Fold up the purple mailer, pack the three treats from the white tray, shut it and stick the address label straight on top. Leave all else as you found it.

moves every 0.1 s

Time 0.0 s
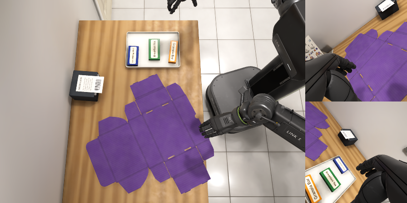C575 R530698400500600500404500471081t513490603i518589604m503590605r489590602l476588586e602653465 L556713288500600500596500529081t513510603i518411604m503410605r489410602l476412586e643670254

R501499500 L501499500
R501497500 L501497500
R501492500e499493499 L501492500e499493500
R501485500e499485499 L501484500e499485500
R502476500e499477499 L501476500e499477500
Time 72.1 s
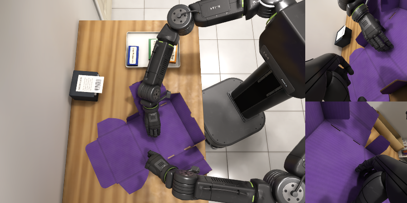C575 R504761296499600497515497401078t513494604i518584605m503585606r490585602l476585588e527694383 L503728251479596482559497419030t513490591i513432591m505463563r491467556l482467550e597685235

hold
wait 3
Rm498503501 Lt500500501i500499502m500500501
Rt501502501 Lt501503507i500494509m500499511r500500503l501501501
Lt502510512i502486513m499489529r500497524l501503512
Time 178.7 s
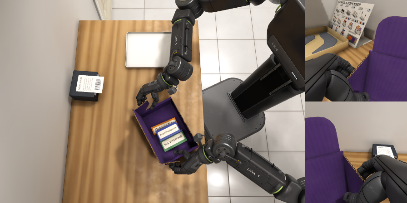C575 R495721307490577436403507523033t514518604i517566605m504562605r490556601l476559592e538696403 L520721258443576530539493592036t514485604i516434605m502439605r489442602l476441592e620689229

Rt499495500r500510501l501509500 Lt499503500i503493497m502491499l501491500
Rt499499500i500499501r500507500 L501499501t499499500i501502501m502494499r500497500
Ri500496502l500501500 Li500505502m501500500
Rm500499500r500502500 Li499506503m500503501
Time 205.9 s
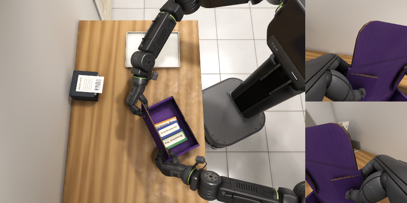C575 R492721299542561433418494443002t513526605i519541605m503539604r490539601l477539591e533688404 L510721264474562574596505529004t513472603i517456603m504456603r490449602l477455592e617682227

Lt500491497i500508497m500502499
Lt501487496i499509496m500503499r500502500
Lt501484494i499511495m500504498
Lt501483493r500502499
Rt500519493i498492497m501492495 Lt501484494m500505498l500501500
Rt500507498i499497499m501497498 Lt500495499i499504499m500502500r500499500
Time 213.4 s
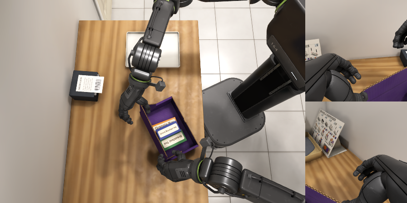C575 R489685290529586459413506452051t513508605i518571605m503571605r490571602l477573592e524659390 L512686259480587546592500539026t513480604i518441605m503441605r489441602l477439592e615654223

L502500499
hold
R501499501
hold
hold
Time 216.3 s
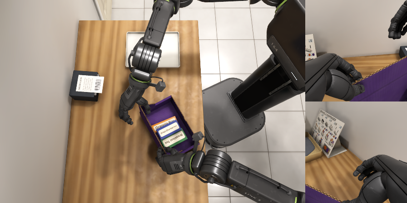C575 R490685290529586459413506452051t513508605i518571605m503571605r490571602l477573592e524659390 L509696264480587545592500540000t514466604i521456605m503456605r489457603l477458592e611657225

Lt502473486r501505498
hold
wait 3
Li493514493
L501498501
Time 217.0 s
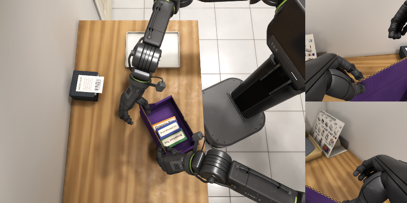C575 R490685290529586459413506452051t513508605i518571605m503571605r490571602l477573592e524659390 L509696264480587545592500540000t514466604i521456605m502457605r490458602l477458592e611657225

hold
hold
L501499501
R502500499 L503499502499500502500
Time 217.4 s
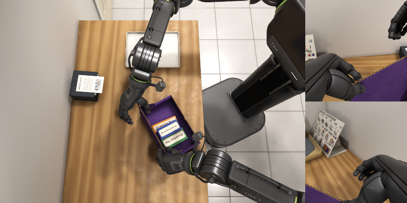C575 R490685290529586459413506452051t513508605i518571605m503571605r490571602l477573592e524659390 L509696264480587545592500540000t514466604i519456605m502457605r489458602l477458592e611657225

R505501494 L508500504495500511500
R508502489500499500500 L514501507490500521500
R510503485 L518502509486500529500
R512503483 L520503511484500532500
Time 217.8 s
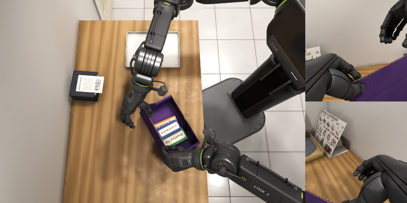C575 R491686286530586459413507451051t513508605i518571605m503571605r490571602l477573592e524659388 L513696265461585535589525539000t514465604i519455605m502457605r490459602l477458592e616661223

R512504482e500498482 L519505511484500533500t500474486i497517492r501504498
R512506483 L518507510485500532500
R511508484 L517510510486501530500i497519491m502508496
R511509486 L515513509486500529500e523549510
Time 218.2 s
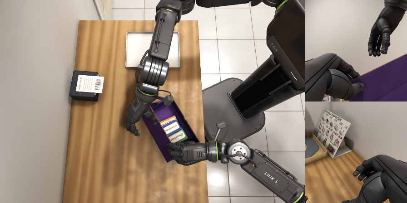C575 R495688280530586459413507451051t513508605i518571605m503571605r490571602l477573592e524659383 L517697268433571522574560531000t515463603i518453606m503457605r490459602l477458592e625676222

R512512487 L513516507487500527500t499477487i499520490
R512513489 L510519506488500526500
R511515491 L507521504489500523500
R510516491 L504524502490500521500t501478488i499518492m500508496r500503499
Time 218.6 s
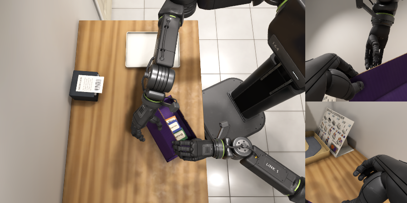C575 R499692277530586459413506451051t513508605i518571605m503571605r490571602l477573592e524660380 L521700270415551514553583520000t516460602i517451606m504455606r490458602l477458592e632690226

R510518491 L501526501491499518500e507535519
R509518491 L499527500491499517500e503529518
R510517492 L496526501492499515500
R510516494500499499500 L494525500492500514500i491517493m501510494r502508496
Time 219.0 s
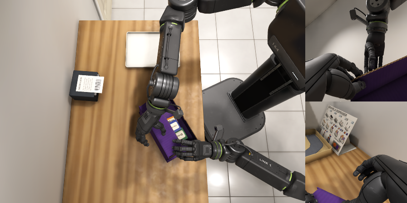C575 R502698274530586459413507451051t513508605i518571605m503571605r490571602l477573592e525663378 L521706269406534509535593512000t518463603i524453606m503453607r488454604l477458592e634699231

R511516494 L494523500494500512500
R510516494 L495520500495500510500t500476486i494514494
R507519495500500500500 L497515501497500506500
R504521498t500502500i500498500m500498500r500498500l500498500 Li502516494m500513494
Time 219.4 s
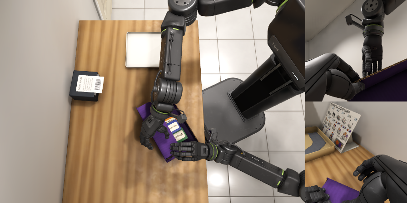C575 R506704271530586459414507450051t513508605i518571605m503571605r490571602l477573592e525666376 L519710268403523507523597505000t516463603i516452606m504451607r489451605l477458592e632703235

R502522501t500508500i500496500
R502520502t500502500i500498500m500498500r500497500l500497500 L498506501
R503514503t500504500i500495500m500495500r500495500l500496500
R505510503t499508499m500498500l500496500
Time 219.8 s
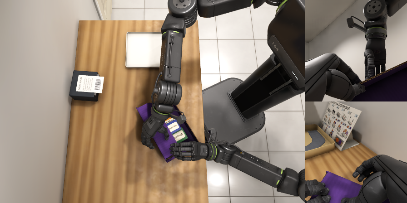C575 R506708272531586459414507450042t515512604i518567606m503567605r490567602l477569592e526669376 L519711268403522507523597505000t515466604i514455605m502451607r489451605l477458592e631703235

Rt499520496i499489498m500495499 Li503512494m502512494r502512495
Rt500532490i499483496m500491498
Rt499528492i499486497 Li502511496m502512495r501511495
Rt495494501i500504501m500501501 Lt504472485i500505498
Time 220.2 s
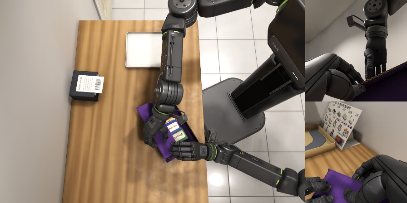C575 R507709272531586459414508450021t519528601i517561605m503561604r490565602l477567592e526670377 L519711268403522507522597505000t515466604i519455605m502451607r488451605l477458592e631703235

Rt492485503i501505501m500504502 Li499504499
Rt490481503i501506501 L499502501
Rt488479502i501503500 Lm501511495r502509496
Rt487480502i500500499 Lt501486495i500503499m500505498r501505498
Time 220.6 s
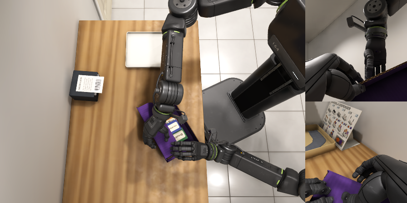C575 R507709272531586459414507450037t518517604i518566606m503565606r490565602l477567592e526670377 L520711269403522507523597505000t515466604i519454605m503451607r488450604l477458592e631703235

Rt486483501i500499500m500499500 Lt500501500i500500499m500501500r500501500
Rt486488499m500499499 Lt500501500i500499500m500499500r500499500l500499500
Rt487494498 Lt500501500i500498500m500498500r500499500l500498500
Rt491500499i500499500 Lt501500499i500497500m500497499r500498500l500497500
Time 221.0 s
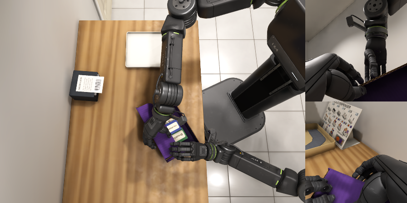C575 R507710272531586459413508450051t508501604i518565606m503564605r490565602l477567592e526670377 L519712268403523507524597506006t514470605i519453605m502449607r488448605l477457592e631704235

Rt494504500 Lt501501499i500496500m500496500r500497500l500496500
Rt496508500 Lt499508499i500491500m501492499r501493499l499489500
Rt499511500 Lt498509500m501494499r501492498l500486500
Rt500513500 Lt498509500i499494500m501497499r501496498l500489500
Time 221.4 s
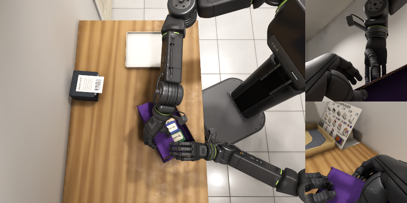C575 R507710272531586459413508450048t507505604i518565605m503565605r490565602l477567592e526670377 L519712268403523507524597506021t514477604i519445605m503443606r489442603l476445592e631704235

Rt501512499 Lt498503500m500500499l501493500
Rt505511500i500493499m500497500r500495500l500495500 L507500501t499500500r501502499
Rt506522497i499486497m501493498r500494500l500494500 L517499500i500499500m500500499r501500500l500498500
Rt506530494i499481496m501490498 L525499497502498497500t500505500i500493500m500494500r501495500l500493500
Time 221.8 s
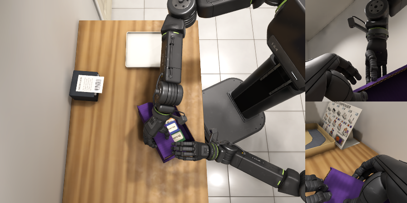C575 R507710272531586459414507450037t511512604i518561605m503562605r490562602l477563592e526670377 L520712269403524507524597506023t513479604i518444605m503443605r489442602l477441592e633703235

Rt503522496i499488497m500495498 L527500493506494491500t500511500i500488500m500488500r500489500l500488500
Rt501515497i500487498m500491500r500495500l500495500 L524501491510489484500t500518500i500484500m500484500r500487500l500486500
Rt499504499i500491499m500493500r500490500l500490500 L519503489514485477500t500519500i500482500m500482500r500485500l500486498
Rt499497500i500494500m500496501r500490500l500490500 L515505488517483472500t500519500i500482500m500482500r500482500l500487496e511492493
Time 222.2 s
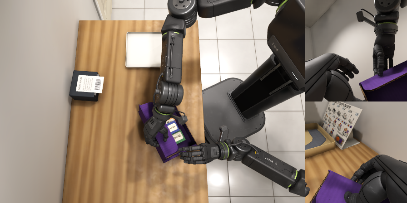C575 R507710272531586459414507450019t515522604i517553605m504553604r490554603l477555592e526670377 L529713264409540499539589521062t512498604i518424605m503424605r490426603l477424591e641702233

L514506487518482469500t500515499i500484499m500483500r500484500l500489495e502488491
Rt498498500i500499500r500498499 L514507487519481468500l500491496e494486490
Rt498499500i500501500r500498499 L514508487519481467500r500493499e488487492
Ri500512500m500511500r500514499l500516500 L513509487519480467500e482488494
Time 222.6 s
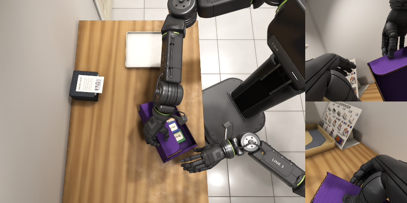C575 R507710272531586459414507450023t515517604i517551605m503553605r490550602l477551592e526670377 L534716259429570494559564549081t512510603i518411604m503410605r490412602l477413586e641698230

L512509487519481467500l499499499
Rt498499500i500510500r500513500 L509508489516483471500r500499500
Rt497497501i500505501m500504501r500505500 L506507492513488477500
Rt496496501i500503501r500502500 L503505496510492483500e479484494
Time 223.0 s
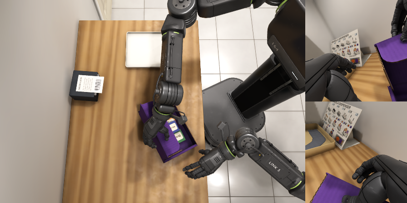C575 R507710272531586459414507450037t515515604i517564605m503564605r490564602l477566592e526670377 L537719256455589498563534569081t512510603i518411604m503410605r489410602l477415587e635696229

L501505498508494487500e472455482
Rt495499500 L502505495507493488500e472442478
L500510490510499490500e487449481
L496519485516511494500e512468485
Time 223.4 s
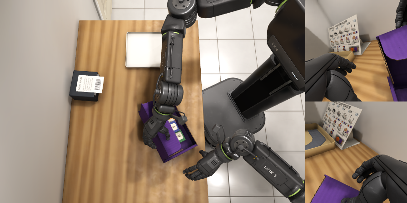C575 R507710272531586459413507450041t515511605i517565606m503564606r490565602l477566592e526670377 L538722254466594505564519575081t512510603i518411604m503410605r489410602l477415587e627681223

Rt495502500 L490528485522523499500
Rt494503500 L484534485526529502500
L482532487524528504500
Rt494504499 L483525490520523505500
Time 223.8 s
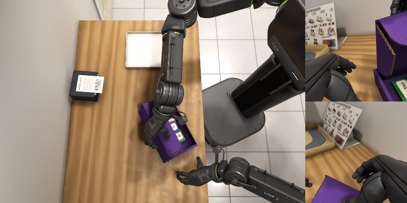C575 R507710272531586459413507450040t513512605i517565606m503564606r490565602l477566592e526670377 L533733250473588539584501555081t512510603i518411604m503410605r489410602l477415587e633677221

L485519492516518505500
Rt495504499 L487516494513515504500
Rt495504499 L488515495511514503500
Rt494504499 L486517496511514503500
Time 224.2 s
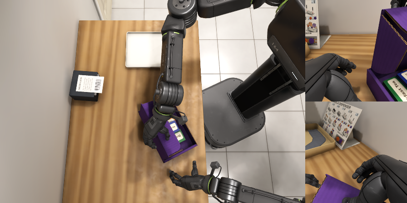C575 R507710272531586459413507450039t513513605i517565606m503564606r490565602l477566592e526670377 L529739249479580557592497538081t512510603i518411604m503410605r489410602l477415587e629675221

L483520501513516503500
L482523508516518504500
L482524519518519504500
L484522525516517504500
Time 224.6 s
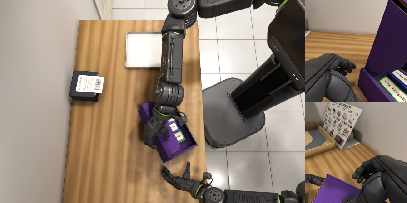C575 R507710272531586459413507450038t513514604i517565606m503564606r490565602l477566592e526670377 L524745250489570570598494521081t512510603i518411604m503410605r489410602l477415587e622688228

L490515521511512503500
hold
hold
hold
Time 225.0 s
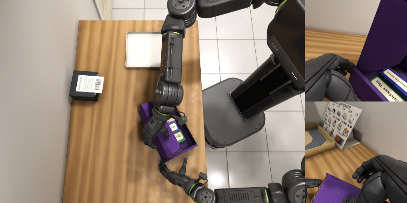C575 R507710272531586459413507450038t513515604i517565606m503564606r490565602l477566592e526670377 L522749256495563578599495510081t512510603i518411604m503410605r489410602l477415587e616694235

hold
Rt495501500
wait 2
L499499502
Li499500500
hold
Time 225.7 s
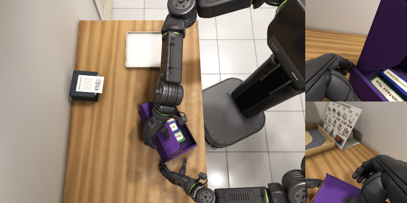C575 R507710272531586459413507450038t512514605i517565606m503564606r490565602l477566592e526670377 L521749256495563578599495510081t512510603i518411604m503410605r489410602l477415587e615694235

hold
L497500507500499500500
Rt496502499 L493500513500498500500i501500500
R499501502499499502500 L494500514
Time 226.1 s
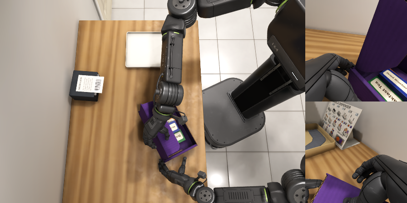C575 R507710272531586459413507450038t512514605i517565606m503564606r490565602l477566592e526670377 L521749257494563578599495511081t512510603i517411604m503410605r489410602l477415587e615695235

R499502503498498505500 L498499510
R505503507496498509500 L503499505
R514505511494499513500 L504499503500499500500
R523507514492499516500t496501500
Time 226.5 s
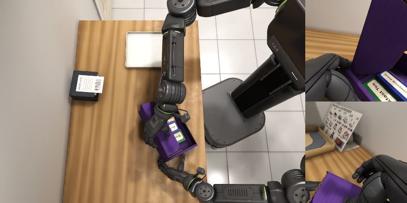C575 R508710273525587457414499449038t512514604i517565606m503564606r490565602l477566592e526671380 L520749260493563578599495512081t512510603i518410604m503410605r489410602l477415587e615695235

R528510517490499518500
R531513518489499520500e508530527 L502499502i499502501
R533516518488500521500e512536525
R533518517488500522500
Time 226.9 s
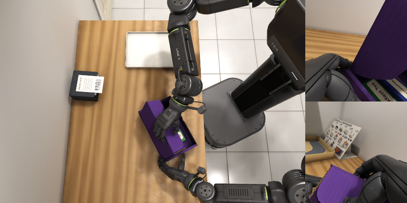C575 R517714278507585448417475450038t512515604i517565606m503565606r490565602l477566592e528680389 L521749260493563578599495513081t512510603i517410604m503410605r489410602l477415587e616695235

R532521517488500522500t497500500 Li500502501
R529524516488500522500t498500500
R527526515488500522500m500500499 Li500503501
R524528513488500521500t499500500i501499499e529542516
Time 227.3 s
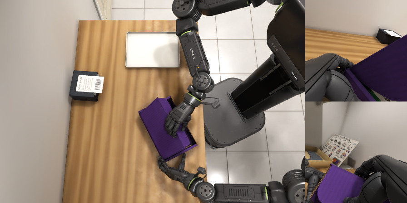C575 R525720282489578438425453454038t511515604i517566606m503565606r490565602l477566592e535694396 L521749260493563578599495513081t512510603i517410604m503410605r489410602l477415587e616695235

R522528512488500520500m500499499e529538513
R518528510489500519500t499499500
R516525508491500517500i500499500m500499500 Li501502501
R511517506494500512500
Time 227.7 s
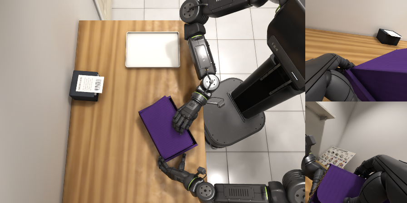C575 R531729286472564429439430462039t512514604i518565605m503565605r490565602l477566592e544706399 L520749260493563578599495513081t512510603i517412604m503410605r489410602l477415587e616695235

Rt499500500i499499500
R502504502
R501501501499500501500t500501500 Li500501500
Ri500498500m500498500
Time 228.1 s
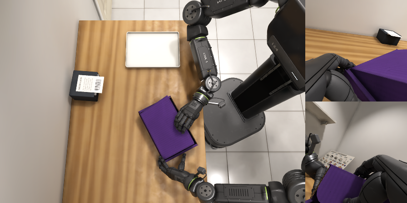C575 R533731286468560427443426464040t512513604i517565605m503565605r490565602l477566592e547708400 L521749260493563578599495513081t512510603i518411604m503410605r489410602l477415587e616695235

R500500500
hold
R500500500t500502500 Li501500500
R502503501499500502500
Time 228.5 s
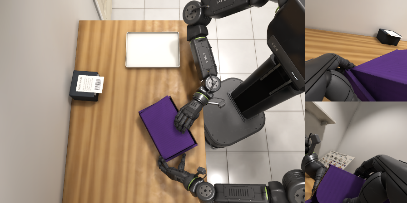C575 R533731286468560427443426464039t512512604i518564605m503564605r490565602l477566592e547708400 L520749260493563578599495513081t512510603i517412605m503410605r489410602l477414587e616695235

R504509503497500505500 Li501499500
R507515504496500508500t500503500i500500501
R509519505495500509500t501503500
R508517504496500508500m500499500
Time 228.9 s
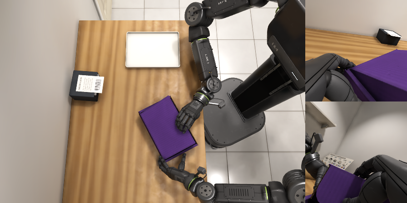C575 R534735287464555425448421467040t512513605i518565606m503565605r490566602l477566592e549711400 L521749260493563578599495513081t512510603i518411604m503410605r489410602l477414587e616695235

R506515503t500504500
R505510503502500497500t500504500m500498500 Ll500498499
R507504505507501485500i500499499e496495505
R508500506512501476500t500504500e489488506
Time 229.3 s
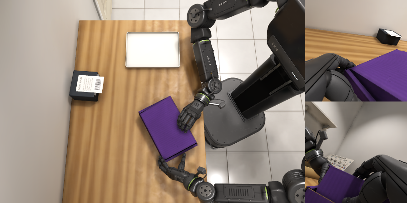C575 R536739288465556425447422466038t513514605i518565606m503566606r490566602l477566592e551712401 L521749260493563578599495513081t512510603i518411604m503410605r489410602l477413586e616695235

R507498505516500470500t500501500r500498500e482482503
R505499503517499469500t500499500e478479499 Li499500500
R503500501516499470500t500498500i500501500e477477494
R503503501514499473500
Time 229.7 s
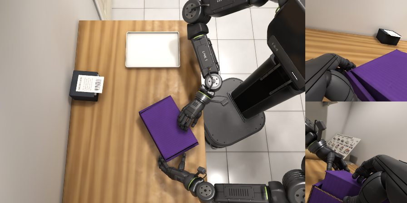C575 R538739289484574435428446456036t513515605i518564605m503564606r490566602l477566592e545706401 L521749260493563578599495513081t512510603i518411604m503410605r489410602l477412586e616695235

R502506501512500477500m500501500
R502509501509500483500m500501500r500497500
R502511501
R502510501r500496500
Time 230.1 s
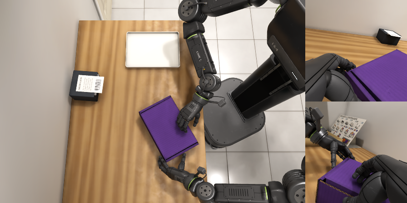C575 R539742290504584446417473451038t513514605i518565605m503565605r490566602l477566592e541702399 L521749260493563578599495513081t512510603i517411604m503410605r489410602l477412586e616695235

hold
R501503501
hold
hold
R500494502 L499493496
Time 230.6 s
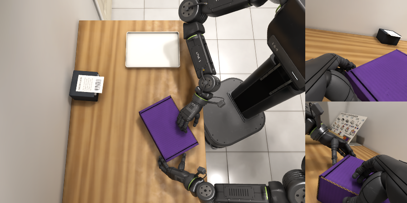C575 R539743290505584446417474451038t513514605i518565605m503565605r490565602l477566592e542703399 L521749260493563578599495513081t512510603i517411604m503410605r489410602l477412586e616695235

R499486505t500503500i500498500m500497500r500496500l500497500 L499484490t500498501i500503501m500503500r500503500l500502501
R492477517501505506500t500505500i500496500m500495500r500495500l500495500e494490511 L502468482t500496501i500505501m500505500r500505500l500503502
R485472531502510513500t500505500i500496500m500495500l500495500e496490519 L507456477499501501500t500495501r500505500
R475473542503515519500i500496500e499491525 L510455480494503502500t500495501i500505500m500505500r500505500
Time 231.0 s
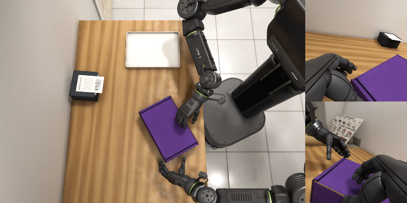C575 R537738294499585447417470454031t513518605i518561605m503560605r490560602l477562592e540700402 L521741255493563577599495513080t512507604i517416605m503414605r490414602l477415587e618690231

R467477546503517522500t500509498i500496499m500498499e502493527 L511462488489506503500i500505500m500505500r500505500l500503502
R455487544503518523500t500501500i500499500m500499500e504494524 L508475497484510505500i500505500m500505500r500505500l500504502
R445496541503518523500t500506499i500498500m500498500e504496520 L505486503480512506500i500505500m500505500r500505500
R437504537503518523500t500497501i500500501m500500501e503497514 L503493506477514507500i500505500m500505500r500505500l500503501
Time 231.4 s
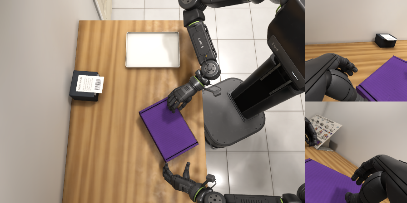C575 R525732307472583452418453466024t513523604i518559605m503559605r490559602l477561592e541698410 L523732252495572570600500506071t513504605i517421605m503419605r490419602l477418589e621683226

R434509535503517522500 L502495508476514507500t500498499i500505500m500505500r500505500l500504502
R434510533503517522500m500501500 L503496509475515507500t500498499i500505500m500505500r500505500
R434510533503517522500t500498500 L504496510475515507500t500497500i500505500m500505500r500505500l500505502
R434510533503517522500e501505493 L504497511475515507500t500495500i500505500m500505500r500505500l500506501
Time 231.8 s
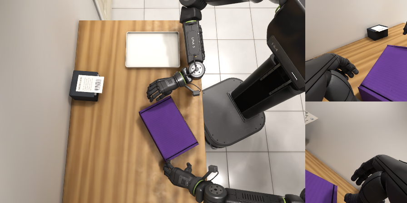C575 R500735319441573465428433481026t513521605i518559606m503559605r490559602l477561592e542698413 L524731254499589545599508487062t513501604i517428605m503426605r490426602l477423591e620678225

R434511532503517522500e499505487 L504497511476515507500t500495500i500505500m500505500r500505500l500504501
R434511531503516522500e502512482 L503498511476514507500i500505500m500505500r500505500l500505500
R434511531503516521500e504515476 L503498510477514507500t500496500i500505500m500505500r500505500l500504500e494485498
R439513527502514517500 L503498508483510505500t500495500i500505500m500505500r500505500l500504500e495489499
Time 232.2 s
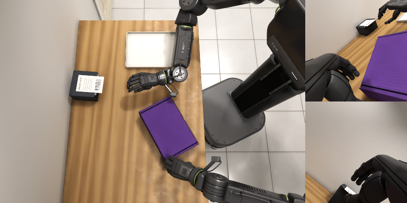C575 R477738330420557479444418490026t513520605i518558606m503559605r490559602l477561592e543701408 L525731256497598519594510468050t513496605i517434605m503432605r490432602l477430592e619674224

R446515522502511513500 Lt500495500i500505500m500505500r500505500l500504500
R454518514501506508500 L502499502t500495500i500505500m500505500r500505500l500504500
R462518508501503504500 Lt500495500i500505500m500505500r500505500l500504500
R475513504 Lt500495500i500505500m500505500r500505500l500504500
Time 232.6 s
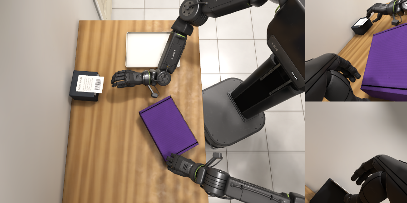C575 R460744336413547488453412494026t513520605i518558606m503559605r490559602l477561592e543704398 L525730257495599511592509463039t513490605i517440605m503438605r490438602l477435592e619672223

Lt500495500i500505500m500505500r500505500l500504500
R497502501 Lt500495500i501505500m500505500r500505500l500504500
Lt500495500i501505500m500505500r500505500l500505500
Lt500495500i500505500m500505500r500505500l500505500
